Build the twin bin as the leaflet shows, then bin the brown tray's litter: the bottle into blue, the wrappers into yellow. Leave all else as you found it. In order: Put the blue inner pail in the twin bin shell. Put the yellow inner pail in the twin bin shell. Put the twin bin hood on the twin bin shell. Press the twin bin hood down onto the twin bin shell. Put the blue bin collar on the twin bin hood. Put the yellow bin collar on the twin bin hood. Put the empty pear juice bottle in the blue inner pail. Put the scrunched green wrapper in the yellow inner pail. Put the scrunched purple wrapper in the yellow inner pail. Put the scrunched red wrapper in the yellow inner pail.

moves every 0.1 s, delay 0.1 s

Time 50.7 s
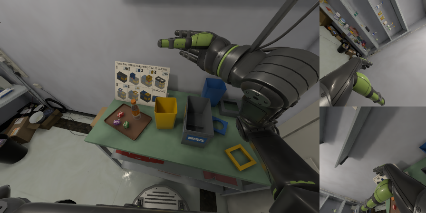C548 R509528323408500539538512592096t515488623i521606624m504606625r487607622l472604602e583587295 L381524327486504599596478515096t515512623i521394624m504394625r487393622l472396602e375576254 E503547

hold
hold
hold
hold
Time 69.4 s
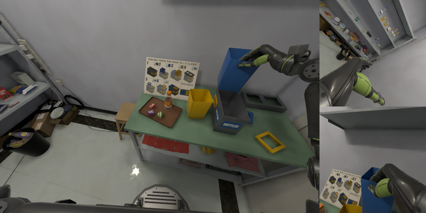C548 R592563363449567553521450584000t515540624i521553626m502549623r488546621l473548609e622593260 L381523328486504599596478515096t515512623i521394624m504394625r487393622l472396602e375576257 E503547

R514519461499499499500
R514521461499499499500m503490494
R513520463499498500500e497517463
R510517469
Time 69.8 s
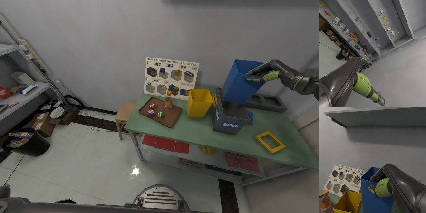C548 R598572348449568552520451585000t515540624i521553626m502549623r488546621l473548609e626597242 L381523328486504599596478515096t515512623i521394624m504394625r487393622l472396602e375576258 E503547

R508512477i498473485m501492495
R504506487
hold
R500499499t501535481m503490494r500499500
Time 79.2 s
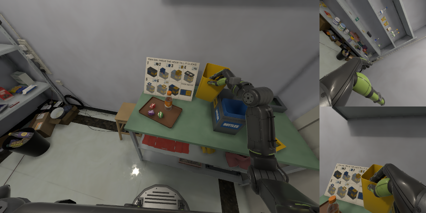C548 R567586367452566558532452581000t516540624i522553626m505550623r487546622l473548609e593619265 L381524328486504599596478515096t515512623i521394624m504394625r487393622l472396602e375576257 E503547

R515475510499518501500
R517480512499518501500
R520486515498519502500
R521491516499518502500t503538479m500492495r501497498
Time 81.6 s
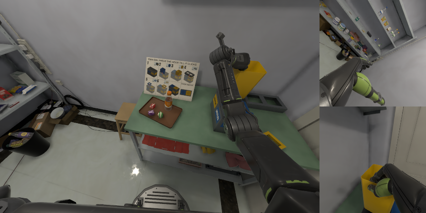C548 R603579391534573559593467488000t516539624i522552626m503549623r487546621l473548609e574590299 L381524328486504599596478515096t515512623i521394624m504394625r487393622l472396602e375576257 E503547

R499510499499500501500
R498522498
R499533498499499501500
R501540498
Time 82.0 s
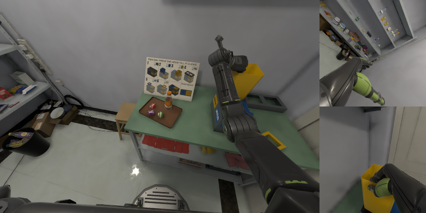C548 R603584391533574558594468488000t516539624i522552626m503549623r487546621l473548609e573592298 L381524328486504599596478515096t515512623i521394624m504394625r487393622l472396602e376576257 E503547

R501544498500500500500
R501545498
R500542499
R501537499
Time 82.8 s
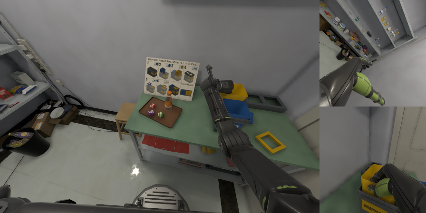C548 R603618390532575558594468489000t516539624i522552626m503549623r487546621l473548609e572606290 L381524328486504599596478515096t515512623i521394624m504394625r487393622l472396602e376576257 E503547

R501510499t502537479m502491495r501498499
hold
R501500498
hold
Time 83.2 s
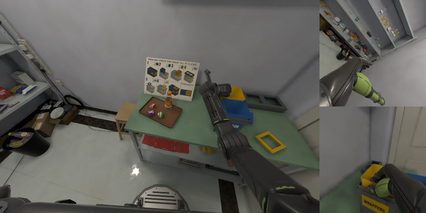C548 R602623390532574558594468489000t516539624i522552626m504549623r488546621l473548609e571607289 L381524328486504599596478515096t515512623i521394624m504394625r487393622l472396602e376576257 E503547

Rt500529486i497479490m501494496r500498499
Rt500510497i499493498m500498499r500499500
R501501499t500499500i500501500m500501500r500501500l500501500
Rt500497500i500503500m499503500r500504500l499504501
Rt499495500i500507501m500505500r500506500l500505500
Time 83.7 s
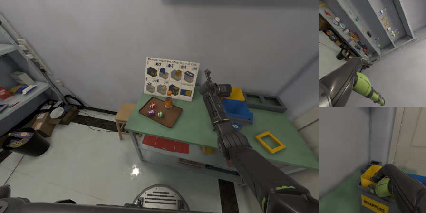C548 R603623390532574558594468489000t517539625i522554627m504550623r488546622l473549609e571607289 L381524328486504599596478515096t515512623i521394624m504394625r487393622l472396602e376576257 E503547

Rt498483499i500517498m500514500r499521500l499521500
Rt497481500i499516498m500515502r500520501l500518500
Rt497480500i499508498r500513500
Rt499497500i499500500r500505500l501505499
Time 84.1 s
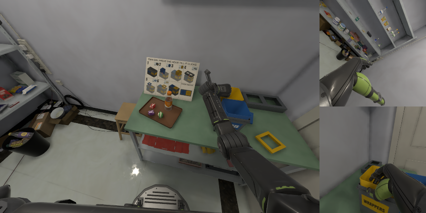C548 R603623390532575558594468489025t516526624i522568626m504563624r487564622l472566610e571607289 L381524328486504599596478515096t515512623i521394624m504394625r487393622l472396602e376576257 E503547

Rt500504500
Rr500501500
hold
hold
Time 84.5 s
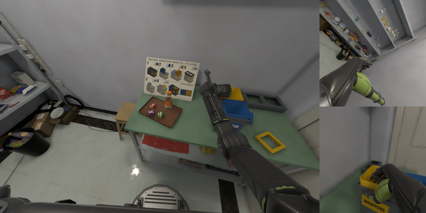C548 R602623390532575558594468489030t515524624i521569626m504568625r487569622l473571609e571607289 L381524328486504599596478515096t515512623i521394624m504394625r487393622l472396602e376576257 E503547

hold
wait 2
R501497499
R501485499e504495503
R502472498500500501500
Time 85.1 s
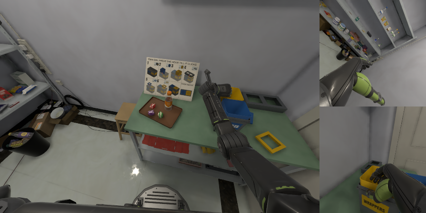C548 R602622390532575558594468489029t515525624i521568626m504568625r487569622l473571609e571607289 L381524328486504599596478515096t515512623i521394624m504394625r487393622l472396602e376576257 E503547

R510465493500501502500
R519465487500503503500
R529472480499505504500
R535482476499506505500
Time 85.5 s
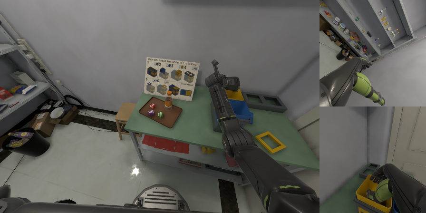C548 R608608387532576557595471486029t515525624i521568626m504568625r487569622l473571609e575605290 L381524328486504599596478515096t515512623i521394624m504394625r487393622l472396602e376576257 E503547

R539491474499506506500
R539498474499506506500
R539505474499507506500
R536510476499506505500e518504488
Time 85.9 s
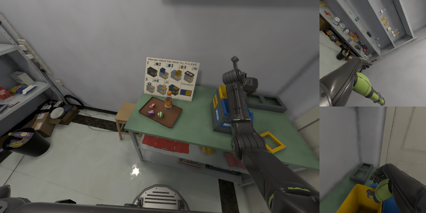C548 R624606376530579553595479478029t515525624i521568626m504568625r487569622l473571609e582605287 L381524328486504599596478515096t515512623i521394624m504394625r487393622l472396602e375576257 E503547

R530510480500505504500e516503490
R522508485500504503500
R512504491500502502500
hold
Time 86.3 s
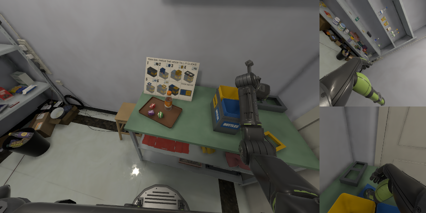C548 R636610369529581550594484471029t515525624i521568626m504568625r487569622l473571609e589607283 L381523328486504599596478515096t515512623i521394624m504394625r487393622l472396602e375576257 E503547

hold
hold
hold
hold
B500498501
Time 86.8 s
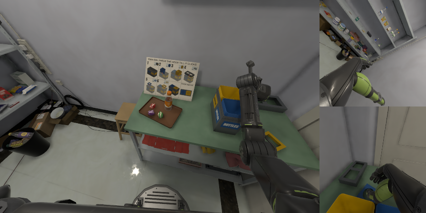C548 R636610369529582550595484471029t515525624i521568626m504568625r487569622l473571609e589607282 L381524328486504599596478515096t515512623i521394624m504394625r487393622l472396602e375576257 E503547

B501490505
B503479510
B505468516
B506459520
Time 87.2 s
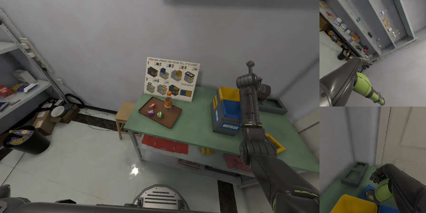C548 R637610369529581550594484471029t515525624i521568626m504568625r487569622l473571609e590607282 L382524328486504599596477515096t515512623i521394624m504394625r487393622l472396602e376576258 E503547

B508451524
B509444528
B509441530
B510439531
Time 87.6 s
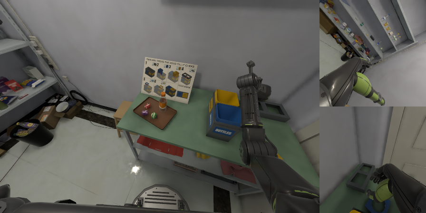C548 R636610369529582550595484471029t515525624i521568626m504568625r487569622l473571609e587607281 L381523328486504599596478515096t515512623i521394624m504394625r487393622l472396602e373576259 E503547

B510438531
B510439530
B509443528
B508449526
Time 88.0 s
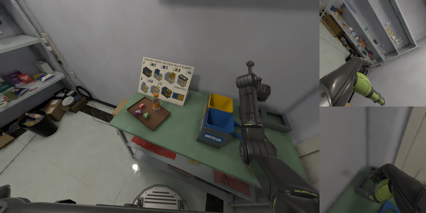C548 R636610369529582550595484471029t515525624i521568626m504568625r487569622l473571609e586607281 L381523328486504599596478515096t515512623i521394624m504394625r487393622l472396602e372576258 E503547

B507456522
B505465517
B503475513
B502485508
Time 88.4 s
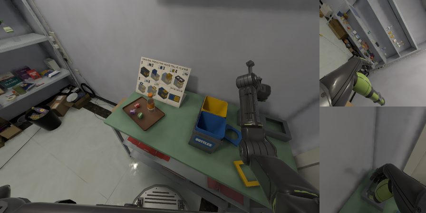C548 R635611369528582550595485471029t515525624i521568626m504568625r487569622l473571609e586607282 L381523328486504599596478515096t515512623i521394624m504394625r487393622l472396602e373576257 E503547

hold
hold
hold
hold
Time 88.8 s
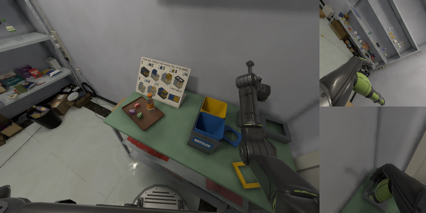C548 R635610369529582550595484472029t515525624i521568626m504568625r487569622l473571609e589607282 L381524328486504599596478515096t515512623i521394624m504394625r487393622l472396602e375576257 E503547

hold
hold
hold
hold
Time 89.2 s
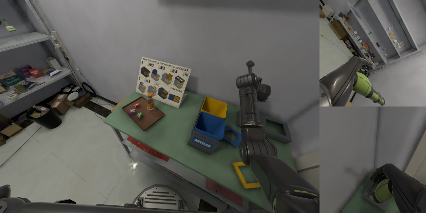C548 R636610369529582550595484471029t515525624i521568626m504568625r487569622l473571609e589607282 L381523328486504599596478515096t515512623i521394624m504394625r487393622l472396602e375576257 E503547

hold
Ri500501500m500501500
Rt500494502i501509502m501505501r500497498
Rt500481502i502519502m501516502r501483488l502490497
Rt500470500i502529499m502528501r502472470l505476485
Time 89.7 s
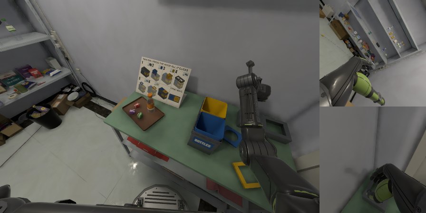C548 R636610369529582550595484471032t515523624i521571626m504569625r487568621l473571609e589607282 L381524328486504599596478515096t515512623i521394624m504394625r487393622l472396602e375576257 E503547

Rt500471497i502527497m502531499r502476453l506468463
Rt500481497i501518497m502523498r502489463l503480456
Rr500499477l500493470
Rr500501492l500501489
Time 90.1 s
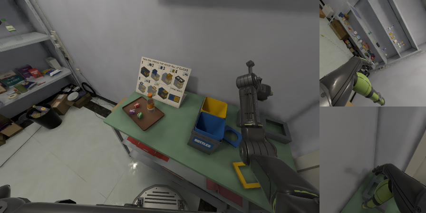C548 R636610369529582550595484471096t515491624i523604625m506603626r490539575l479537573e589607282 L381524328486504599596478515096t515512623i521394624m504394625r487393622l472396602e375576257 E503547

Rr500501495l500501496
R505504496500501501500t500511501i500491501m500490500
R516514489500503502500i500488501m500488500
R527524482500504504500t500514501i500487500m500488500
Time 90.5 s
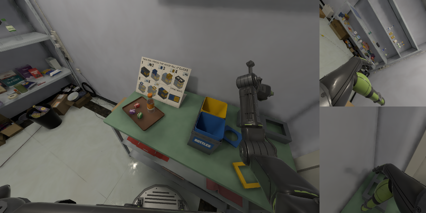C548 R636611368529582550594485471096t515491624i523603625m507604625r490540566l478539560e589607282 L381524328486504599596478515096t515512623i521394624m504394625r487393622l472396602e375576257 E503547

R535530478500505505500t500502500i500497500m500499500l501500500
R538533476500506505500t501515501i500494501m500493500r500500499l501500499
R538533475500506505500t500504500i500496500m500495500r500500501l501500500
R537533475500506505500i500497500r500500501
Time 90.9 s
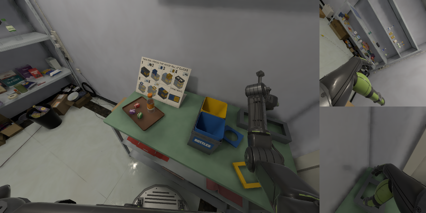C548 R650624360527584548593491464075t515503625i523592626m507594625r490540566l479539559e594610276 L381523328486504599596478515096t515512623i521394624m504394625r487393622l472396602e375576257 E503547

R537533475500507505500t500503500i500499500m500496500r500500501
R534531477500506505500t501519498i500492500m500490499r500500497l500500498
R529526481500505504500t500503500i500499500m500498500r500500499l500500499
R521518486500504503500t500492499i500502499m500503500r500500501l500500501
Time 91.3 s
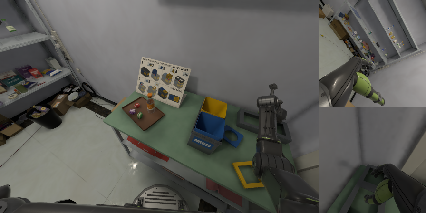C548 R665638350524586545590498456058t515513625i523586626m506586625r490540566l479539559e599611271 L381523328486504599596478515096t515512623i521394624m504394625r487393622l472396602e375576257 E503547

R510508492r500500502l500500501
Rr500500501l500500501
Rt500498500
hold
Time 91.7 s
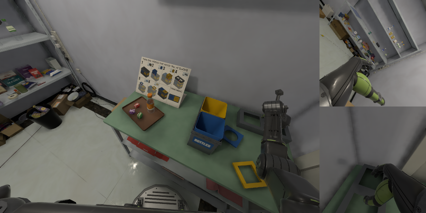C548 R671644347523587544588500453068t515506624i523588625m506588625r490540566l479539560e600610270 L381523328486504599596478515096t515512623i521394624m504394625r487393622l472396602e375576257 E503547

hold
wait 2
R499499500
hold
hold
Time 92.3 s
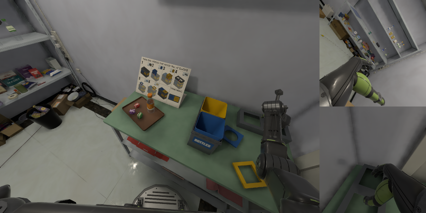C548 R671643347524587544588500453068t515506624i523588625m506588625r490540566l479539560e600610271 L381523328486504599596478515096t515512623i521394624m504394625r487393622l472396602e375576257 E503547

hold
R499509504t500506500i500494500m500495500
R499519508499499500500
R499523508t500506500i500494500m500495500
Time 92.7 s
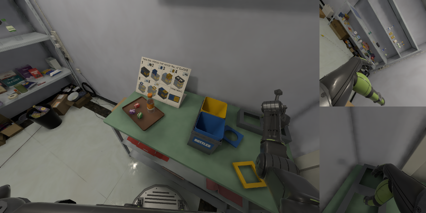C548 R671645348524587544588500453066t515507624i523587625m506587625r490540566l479539560e600610271 L381523328486504599596478515096t515512623i521394624m504394625r487393622l472396602e375576257 E503547

R500522504t500505500i500494500m500495500
R500520501t500504500m500495500
R500516500t500504500i500495500m500495500
R500509499t500504500i500496500m500495500
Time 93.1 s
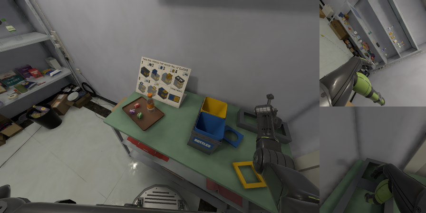C548 R670655350523587543589500454051t515514624i523579625m506580625r490540566l479539560e598608274 L381523328486504599596478515096t515512623i521394624m504394625r487393622l472396602e375576257 E503547

Rt500504500i500496500m500495500
Rt500504500i500496500m500495500
Rt500504500i500496500m500495500
Rt500504500i500496500m500495500
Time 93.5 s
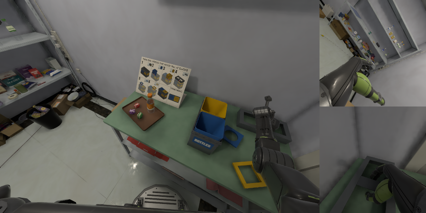C548 R670658350523587544589500454041t515518624i523574625m506574625r490540566l479539560e598608275 L381523328486504599596478515096t515512623i521394624m504394625r487393622l472396602e375576257 E503547

Rt500504500i500496500m500495500
Rt500504500i500496500m500495500
Rt500504500i500496500m500495500
Rt500504500i500499500m500495500
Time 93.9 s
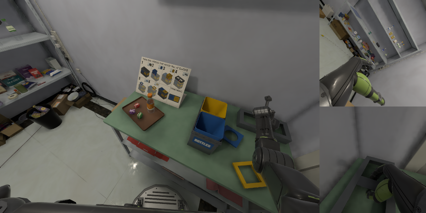C548 R670658350523587543589500454031t515523624i523569625m506568625r490540566l479539560e598608275 L381523328486504599596478515096t515512623i521394624m504394625r487393622l472396602e375576257 E503547

Rt500504500i500501500m500495500
Rt500499500m500495500
Ri500501500m500495500
Rm500495500
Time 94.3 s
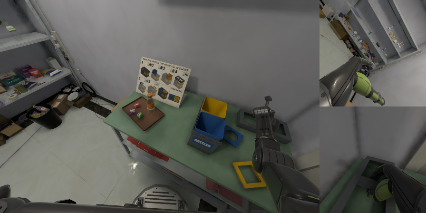C548 R670658350523587543589500454026t515525625i523570625m506562625r490540566l479539560e598608275 L381523328486504599596478515096t515512623i521394624m504394625r487393622l472396602e375576257 E503547

Rm500495500
Rm500494500
Rt501512497i500495499m500495497r500500499l500500499
Rt501521495i499491498m499493495r500500497l501500497
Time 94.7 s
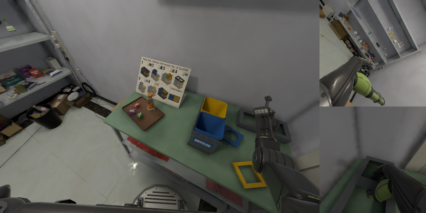C548 R670658350523587543589500454025t515523624i523570625m506556626r490540566l479539560e598608275 L381523328486504599596478515096t515512623i521394624m504394625r487393622l472396602e375576257 E503547

R499496499t501517496i499493498m499496496
R499481499t501515496i499492498m499495497r500500497l501501497
R500467499t502516495i499490497m500493497r500500497l501500497
R500463498t503519494i499488497m500492497r500500497e507497497
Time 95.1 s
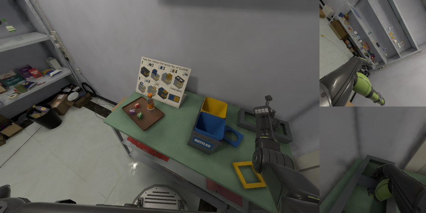C548 R670655350523587543589500454016t515530623i523568625m506554623r490540563l479539557e598609274 L381523328486504599596478515096t515512623i521394624m504394625r487393622l472396602e375576257 E503547

R499468499t503522492i499487496m500491496r500500497l500500498
R500481499t503523491i499488496m499490495r500500497l500500498
R500492500i499492497m499491495l500500498
R500498499t501516494i499490497m499488495r500501498l500501498
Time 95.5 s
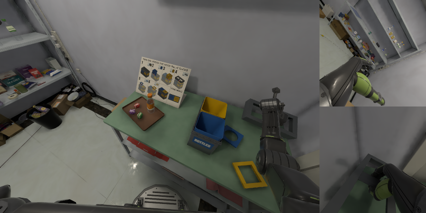C548 R670643350523587544588500453000t517541620i523560623m506551622r490540559l479539554e600608273 L381524328486504599596478515096t515512623i521394624m504394625r487393622l472396602e375576257 E503547

Ri499489497
R498496499500499500500t501514496i499490498m500490496r499501498
R488485500500494500500t500509498i499494499m501496499r499501499l500501499
R475473502499489499500t499504500i499497500m501498500
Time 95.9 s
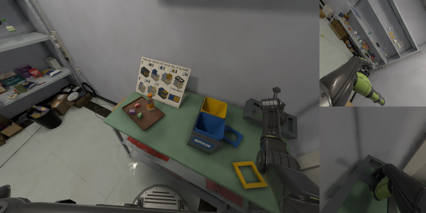C548 R670642350523587543589500454000t516540621i523561623m505549622r490541557l479540552e600608273 L381524328486504599596478515096t515512623i521394624m504394625r487393622l472396602e375576257 E503547

R466465503498485497500t499502500i500499500m500500501r500501499l500501499
R463461504498483497500t499499500i501500500m501501500r500501499
R462459504497482497500t500498500i500501500m501502500r500502499
R462459504497482497500t500497501i500502501m500502501r500501500l500500501
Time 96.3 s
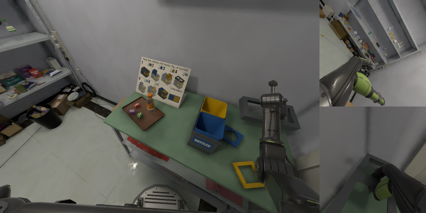C548 R657629352517587546596496473006t514535623i523561624m506552624r490542556l478542551e599613268 L381524328486504599596478515096t515512623i521394624m504394625r487393622l472396602e375576257 E503547

R461458504497482497500t500499501i500501501m500499501r500500502l501499502e504498499
R462458504498482498500m500498500r500499503l501499503
R462459503498482498500t501500500r500499504l501499503
R461460503497481498500m500498499r500499503l500499503
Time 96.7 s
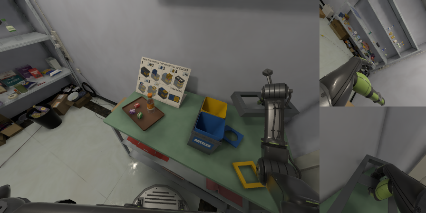C548 R640611354508588546600491499011t514532624i523563625m506553625r490542558l479541553e600612268 L381523328486504599596478515096t515512623i521394624m504394625r487393622l472396602e375576257 E503547

R461466502497481497500t502501500r500499503l500499503
R460473499498481497500t501501500r500499503
R459482495498481497500
R459490491497481498500r500500502l501500501e501502496
